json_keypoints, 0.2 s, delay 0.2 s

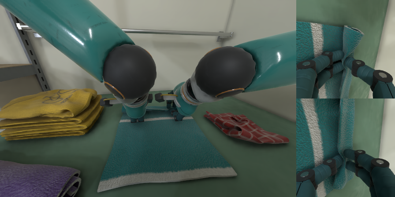R 528 -91 888, 74 8 -67, 66 8 74, 0, tips 0 -12 145, 12 5 146, -12 6 146. L 515 38 888, 74 6 -67, 67 8 74, 0, tips 0 7 145, 12 -10 146, -12 -10 146. Base. Head 0 24. Camera 200 0 1071, 91 0 -41, 0 -100 0
{"right": {"points": [439.3, -101.0, 968.2, 521.4, -91.6, 880.6, 534.9, -90.0, 895.8], "thumb": [0.0, -12.4, 145.2], "index": [11.5, 4.7, 146.2], "middle": [-11.5, 5.6, 146.3]}, "left": {"points": [426.6, 31.0, 969.0, 521.6, 39.0, 895.6, 508.1, 37.4, 880.7], "thumb": [0.0, 7.2, 144.9], "index": [11.5, -10.3, 145.9], "middle": [-11.5, -9.9, 146.1]}, "base": [0.0, 0.0, 0.000], "head": [-0.001, 0.418]}

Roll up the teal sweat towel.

{"right": {"points": [442.1, -101.1, 974.7, 515.1, -92.9, 879.3, 529.7, -91.1, 892.8], "thumb": [0.0, -3.5, 141.4], "index": [11.5, -0.9, 143.4], "middle": [-11.5, 0.5, 143.8]}, "left": {"points": [430.1, 31.3, 975.4, 517.6, 39.1, 893.0, 502.8, 37.4, 879.6], "thumb": [0.0, -0.1, 141.1], "index": [11.5, -6.0, 143.8], "middle": [-11.5, -4.3, 143.8]}, "base": [-0.2, 0.0, 0.000]}
